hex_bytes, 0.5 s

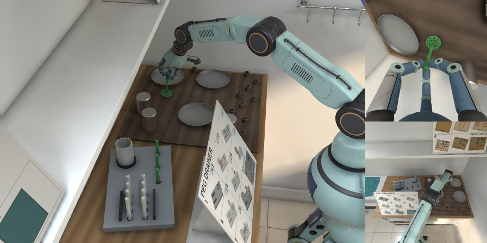R -80 1030 1562, -33 90 28, -51 8 -86, 10, tips 0 -13 146, 11 7 145, -12 8 145. Base. Camera 1148, -1 64 77, 100 2 0

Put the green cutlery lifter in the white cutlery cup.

7D282E7617F47FD7E6FFF8007D582283A8148397CD80C83A800800800
